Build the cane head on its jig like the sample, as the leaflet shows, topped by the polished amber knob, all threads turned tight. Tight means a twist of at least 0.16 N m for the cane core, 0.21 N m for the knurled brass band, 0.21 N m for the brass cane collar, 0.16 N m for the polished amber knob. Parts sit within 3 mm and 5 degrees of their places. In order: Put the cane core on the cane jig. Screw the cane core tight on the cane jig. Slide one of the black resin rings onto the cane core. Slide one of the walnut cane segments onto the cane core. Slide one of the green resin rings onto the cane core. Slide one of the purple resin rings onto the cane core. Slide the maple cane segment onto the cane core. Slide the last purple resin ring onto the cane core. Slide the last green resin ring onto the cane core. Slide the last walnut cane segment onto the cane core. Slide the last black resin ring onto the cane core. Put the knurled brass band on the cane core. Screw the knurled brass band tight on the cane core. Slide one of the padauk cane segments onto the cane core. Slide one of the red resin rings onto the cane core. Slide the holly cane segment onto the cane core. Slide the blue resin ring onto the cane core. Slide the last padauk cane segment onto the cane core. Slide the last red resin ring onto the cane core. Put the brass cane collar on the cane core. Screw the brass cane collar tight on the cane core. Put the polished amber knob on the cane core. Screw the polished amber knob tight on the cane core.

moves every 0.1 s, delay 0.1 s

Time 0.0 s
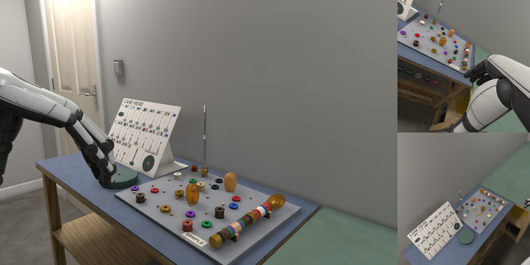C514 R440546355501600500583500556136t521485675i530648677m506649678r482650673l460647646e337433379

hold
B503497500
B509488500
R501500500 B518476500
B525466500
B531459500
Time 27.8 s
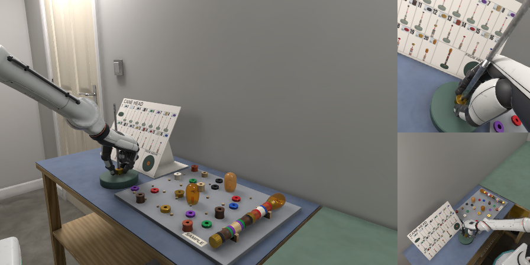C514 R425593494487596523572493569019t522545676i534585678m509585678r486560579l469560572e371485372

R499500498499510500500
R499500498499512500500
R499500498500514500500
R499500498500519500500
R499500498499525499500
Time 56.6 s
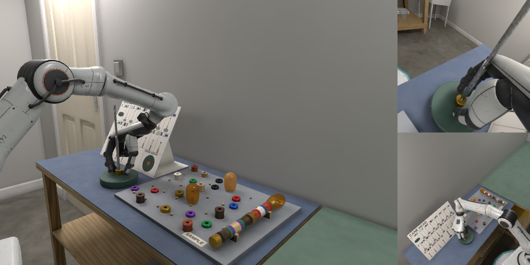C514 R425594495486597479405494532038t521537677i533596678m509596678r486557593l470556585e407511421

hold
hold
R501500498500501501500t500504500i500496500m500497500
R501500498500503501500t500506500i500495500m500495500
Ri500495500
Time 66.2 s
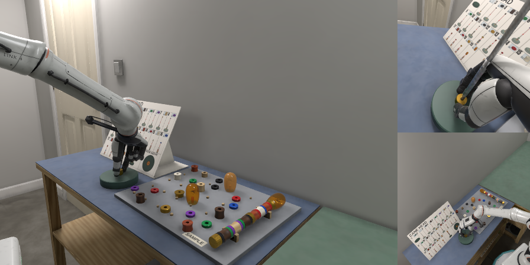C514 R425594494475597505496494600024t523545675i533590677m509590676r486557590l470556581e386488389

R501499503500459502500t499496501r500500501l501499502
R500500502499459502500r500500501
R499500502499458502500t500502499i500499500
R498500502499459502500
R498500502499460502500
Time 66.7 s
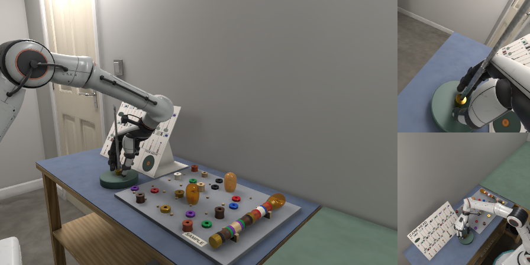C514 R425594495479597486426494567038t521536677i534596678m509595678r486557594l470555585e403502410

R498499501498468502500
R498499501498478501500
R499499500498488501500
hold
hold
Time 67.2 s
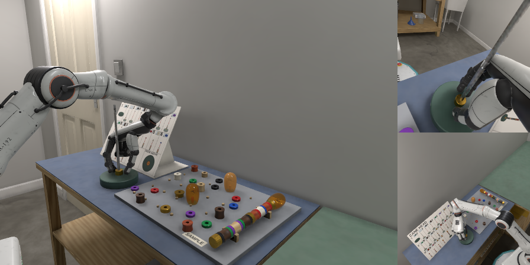C514 R425594495488597477403494522037t521537676i534595678m509595678r486557594l470555585e408514425

hold
R500500499500501500500t500502500i500497500m500496499
R499500499500502500500t500504500i500495500m500494500
R499499498500503500500i500495500
Rt500504500i500495500m500495500
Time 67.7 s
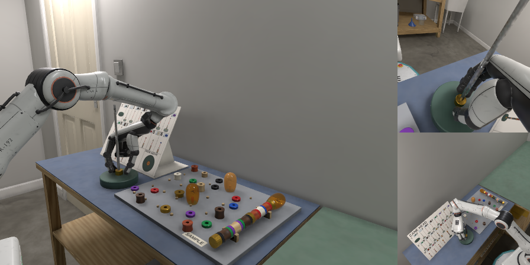C514 R425594495488596476403493523032t521539676i534593678m509592678r486557594l470555585e408515425

R501500499500502500500t500503500i500495500m500495500
R501500499500505500500t500503500i500495500m500495500
R501500498500511500500t500503500i500495500m500495500
R501500497501519500500t500499500i500499500m500499500
R502501497501529499500t501506499i499497499m500496498r500500498l500501499
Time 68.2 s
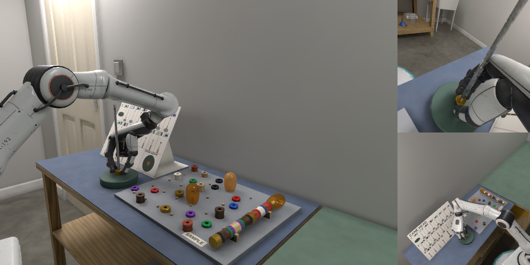C514 R425594495485596477406493533023t521543677i534586678m509587679r486557594l470555585e408512422

R503501496500537499500t501513497i499495498m499494497r500500496l501500496
R502500495501541499500t502517495i498492497m499492497r500500496
R501500495501544498500r500500496l501501496
R501500495501544498500t502516495i498491497m500492497r500500496l501501496
R501500495501543498500r500500496
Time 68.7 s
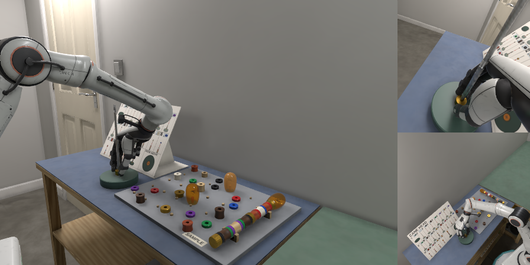C514 R425594495473596491448494585019t521544676i533585678m509585677r486557590l470556581e400497404

R500500495501541498500r500501496l500501497
R499500495500540498500r500501496l500501497
R499501495500538498500
R499501495500535498500m499492498r499501496l500501497
R499501495499529498500
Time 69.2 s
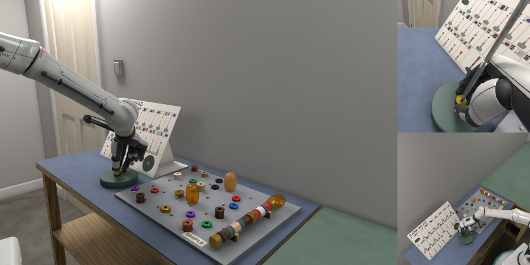C514 R425594494475596512522494597019t521544676i533584678m509585677r487557584l470557576e381486384

R499501496499523498500
R499502496499518499500r500502498l500501498
R500502496499515499500
R501502496499512500500
R500502496499510500500r499502499
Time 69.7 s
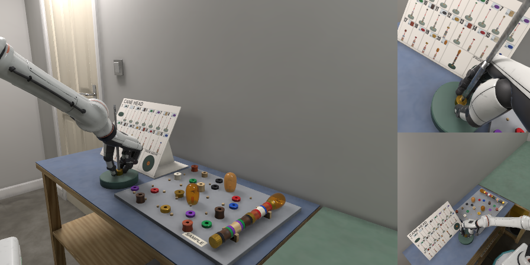C514 R425594494483596521560493580019t521545676i533585678m509586678r486559580l469559572e372485375

R500502496499509500500
R500502496499509500500
R500502496498509501500
R500502496499509501500
R500502496499509500500
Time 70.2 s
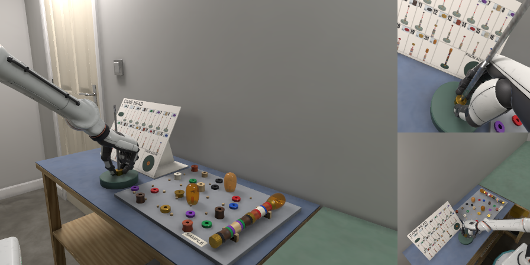C514 R425594494487596524573493568019t521545676i533585678m509585678r485561579l469559572e371485373

R500502496499510500500
R499502496499512501500
R499502496499515501500t500516495i499491497
R499502496498520500500
R499501496499526500500
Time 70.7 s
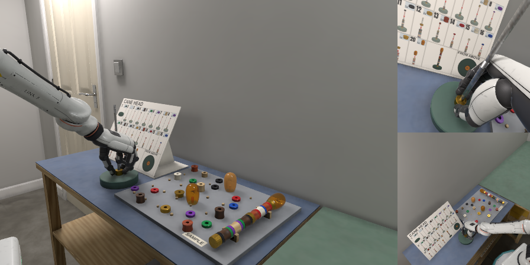C514 R425594494492596526585493552019t522545676i534585678m509585678r485561579l469559572e370485372

R499501497499530500500
R498500497499533500500
R498500498499536500500
R498500499499538500500
R498499499499539500500
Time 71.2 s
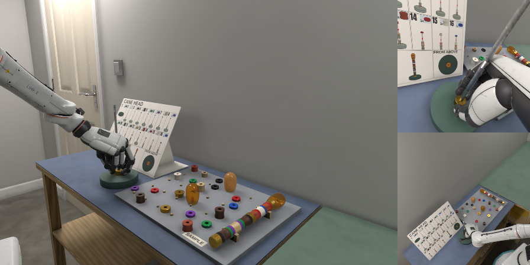C514 R424594494508596526600493497019t522544676i534584678m508584678r485561579l469559572e372486383

R498499500499541501500t500517495m500495498
R498499500500542501500
R498499501500543500500
R498499501499543500500
R499499502499543500500
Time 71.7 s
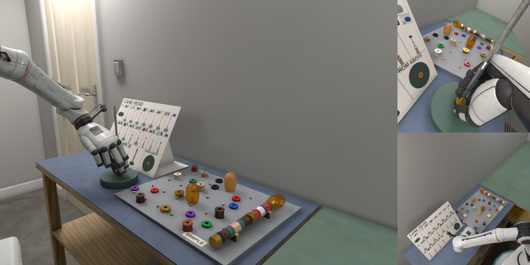C514 R424594494524596514569493428019t521544676i534583677m509584678r485561579l469559572e373494411

R499499502500542500500
R500499502500542500500
R500499502501537501500
R500499501501529500500
R499499501501519500500
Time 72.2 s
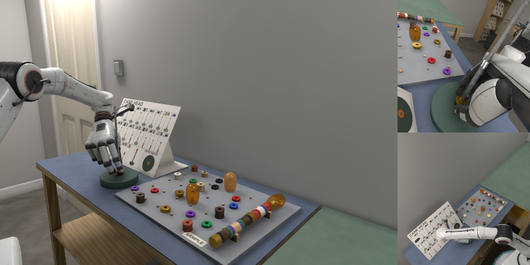C514 R424594494526596492498493400019t519544676i534583677m509585678r485561579l469559572e382512433

R499499500501509501500t505517496i498493498m500492497
hold
R498499499500500500500
hold
Rt507517495
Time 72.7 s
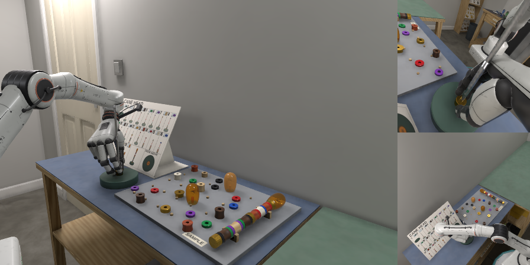C514 R424594495524596488481493402019t517545676i534583678m509586678r485561579l469559572e386517437

Rt504509498i499496499m500495498
Rt500501500i500499500m500499500
R499499499501499500500t500499500i500501500m500501500
Rt500498500i500501500m500502500
R499500499500497500500t500498500i500502500m500502500
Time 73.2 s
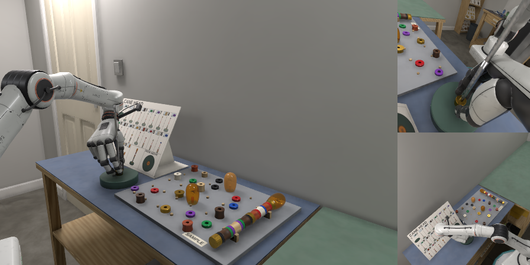C514 R424594495524596489482493402021t518544676i535585678m509587679r485561579l469559572e385516436

R499500499500495500500t500498500i500502500m500503500
R499499498500490500500t501492500i500510500m500510500r500499502l500499502
R499499497500482500500t502491500i499511499m500511499r500497509l501497507
R499499496500474500500t503490500i499508499m500507499r500499507l501498505
R500499496500466500500t502492501i499502500m499500500r500499504l501498508
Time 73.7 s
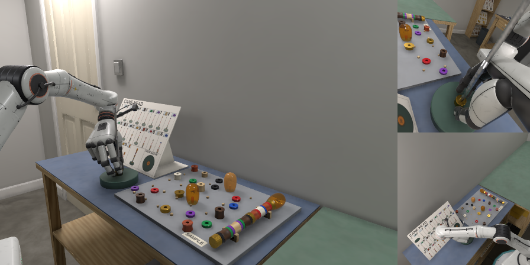C514 R424594495526596493499493400035t520538676i534594678m509596678r486559582l469558574e382512433

R500499495500460501500m500498500r501497505
R499499495500458500500t500496501m500498500r500497505l501499506
R500499495500458500500t498498501l501500503
R500499495500458500500t498500500r500500502l501500502
R501500495500458500500t497501500r500501502
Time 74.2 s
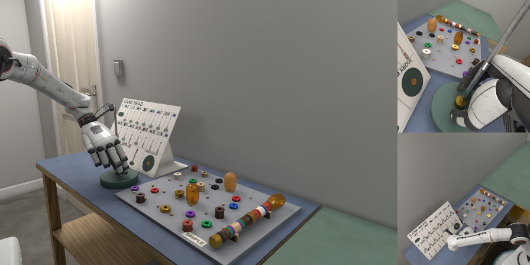C514 R424594494523596513566494425044t524531677i533596678m509596678r486556591l470555584e374495412

R501500496500459500500t496502500r500501502
R502500496500461500500
R502500496500462500500t496501500
R502501496500463500500t496501500
R502501497500465499500
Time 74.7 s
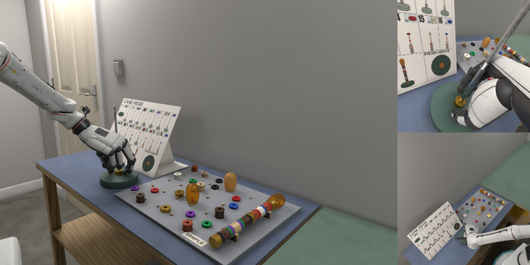C514 R424594494507597525600494493041t523534677i533596678m509596678r486557593l470556585e372486385

R502501497501467499500
R502501497501472500500t496500500
R502502497500477500500
R503501498500481500500
R503501497501484500500t495498500
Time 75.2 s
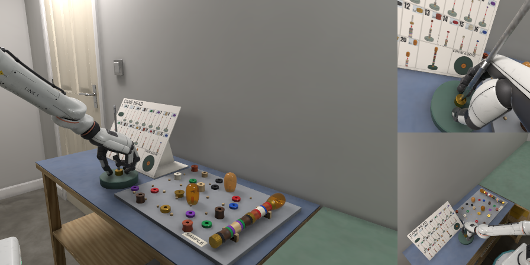C514 R424594494492597525587495548038t523537677i533596678m509596678r486557593l470556585e370485373

R503501498501488499500
R502501498501490499500t496497500
R502502498500491500500
R503501498500492500500
R501502499500492500500
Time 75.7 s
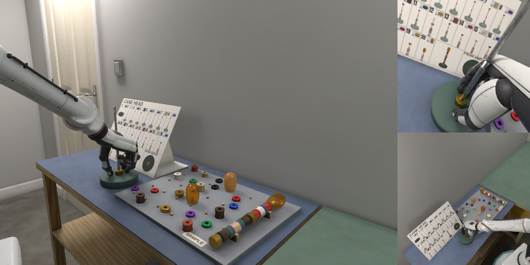C514 R425594494487596523574494567039t521536676i533596678m509596678r486557593l470556585e371485373

R501502499501492500500
R501501499501491500500t498498500
R501501499500490500500
R501501499500488500500
R501501499501486500500t498500500
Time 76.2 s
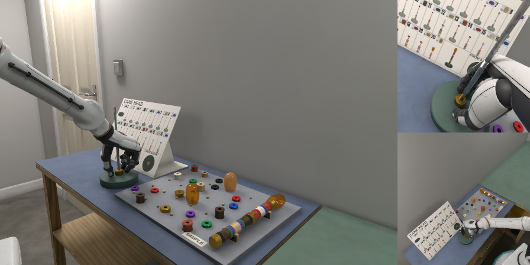C514 R425594494483596520562494578039t521535676i533596678m509596678r486557593l470556585e372485374

R501501500501483500500t500504500i500498500m500499500
R502501501501479500500t501510498i500496499m500496499r500501497l500500497
R502501502501474501500t501515497i499493498m500493498r500500496l501500496
R502500502501469501500t500511498i500495499m500495499r500500496
R502499502501464501500t499494502i501504501m500505502r500500503l500500502
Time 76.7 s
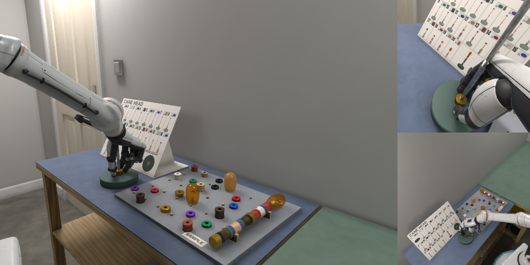C514 R425594494478597513531494595027t522544675i533592677m509592676r486557591l470556582e378486381

R502498503501462501500t499490503m500508503r500500503
R502499503500460502500t499489502r500500503
R501500502500460502500t500496500r500500501
R500500502500459502500t499498500m500501500l501500501
R499500502499458502500
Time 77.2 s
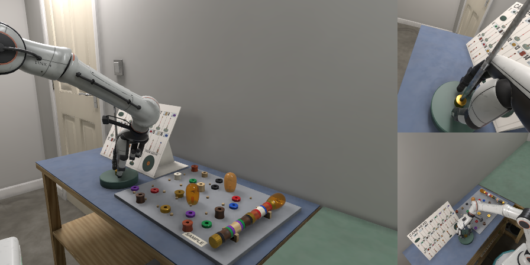C514 R425594495475597496459494591039t522536677i534596678m509597679r486557593l469556584e396494399

R500500502499463502500t500501500m500500499
R500500501499472502500m500499499
R499500500499482502500
Rm500499500
Rt499501499
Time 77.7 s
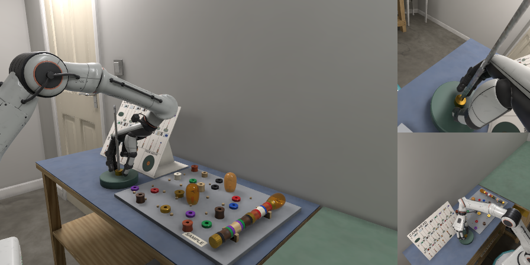C514 R425594495481597482415493552038t522537677i534596678m509597678r486557594l470556585e406506416

hold
Rt499501500
Rt500504500i500495500m500495500
R501499498500502500500
Rt500504500i499495500m500495500
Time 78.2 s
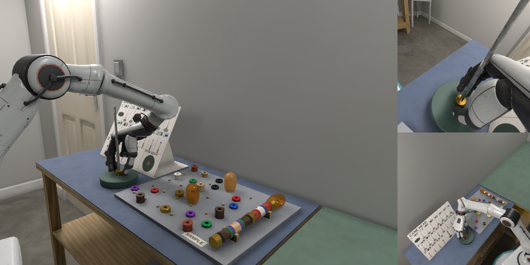C514 R425594495481596481415493552036t521538676i534595678m509595678r486557594l470556585e406507417

R500500498500501500500t500503500i499495500m500495500
Rt500503500i500495500m500495500
Rt500503500i500495500m500495500
Rt500503500i500499500m500501500
R500500498500501500500t500499500i500499500m500499500
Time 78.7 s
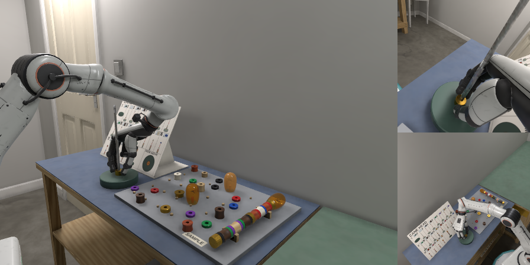C514 R425594495480596481416493553023t522543676i534587678m509588678r486557594l470556585e406507416

Rt500510497i499494498m499494498r500500498l500500498
Rt502520494i498488496m499489496r500500496l500500496
Rt502527491i498486495m499485494r500500496l501500496
Rm499488495r500500496l501501496
R500499499500504499500i498486496m499487495r500500496l501501496
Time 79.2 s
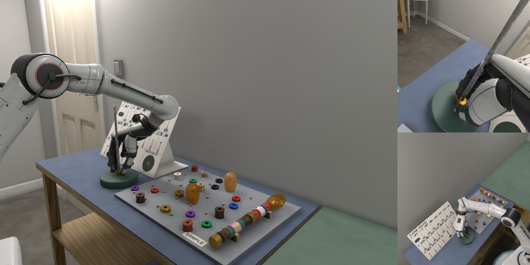C514 R425594495480596481416493554019t521546676i534585678m509586677r486557590l470556581e406507416

R501499499500510499500r500500496
R501499498500513500500m500488495r500501496l500501497
R501500498500513500500t504526491i497487495r500501496l500501497
R501500498500513499500
R501500498501513499500m499487494r499501497l500501497
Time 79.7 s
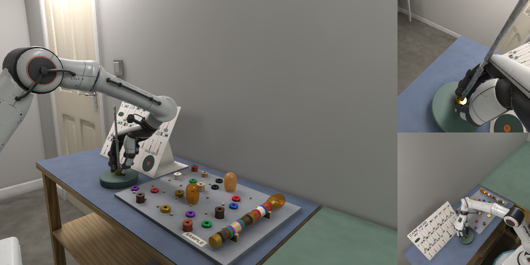C514 R425594495477596484427493567018t519546676i535584678m509586678r486558584l470557576e404503411

R501500498501514499500
R501500498500514499500t507525491m499486494r499502498l500501498
R501500499500513499500
R501500499501514499500
R501500499501514499500t509525492r500502498l500501499
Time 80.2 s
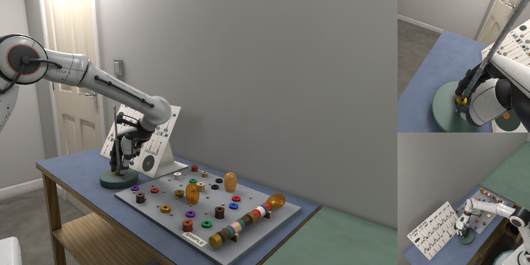C514 R425594494474596490445494583017t518547675i535584678m509587678r486559581l469559573e400497404

R501500499500514499500
R501500499500511499500
Rt511525492
hold
hold
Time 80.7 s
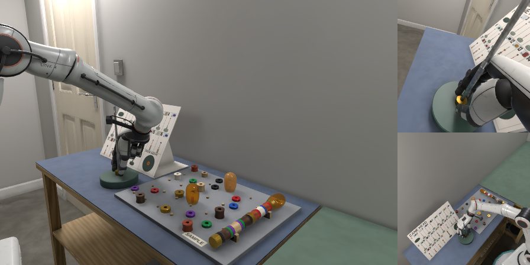C514 R425594494473596496462493592017t517547675i535583677m509587678r486561579l469560572e396494399

R501501499500508500500t513525492m499485494
R501501499500515500500
R501501498500517499500
R500501498500515499500
R500501499500509499500t514525492i496487495
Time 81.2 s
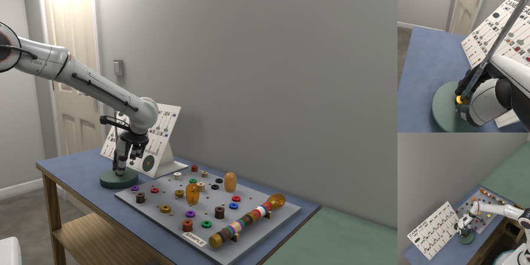C514 R425594494472596500478493597016t517547675i535583677m509587678r486561579l469560572e392491395

hold
Rt517525492m499485493
hold
R501501499500503499500
R501501499500509499500
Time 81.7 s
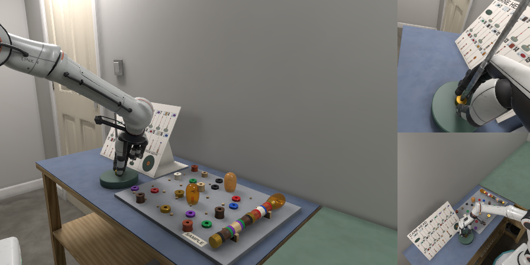C514 R425594494473596503485493599016t516547675i535583677m508586678r486561579l469560572e390490393

R501501499499515500500t518525492i496486495
R501501498499517500500
R500501498500516499500
R499501498500511499500t520526491m500487494
R500502499
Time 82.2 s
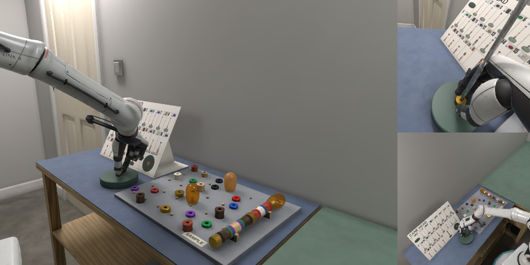C514 R425594494474596509508493599016t520547675i535583677m508586677r486561579l469560572e384488387

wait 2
Rt508513496i497493497m500493497
Rt499500500i500499500m500499500
Rt500499500i500501500m500501500
Rt500499500i500502500m500502500
Rt501499500i500502500m500502500
Rt501498500i500502500m500503500
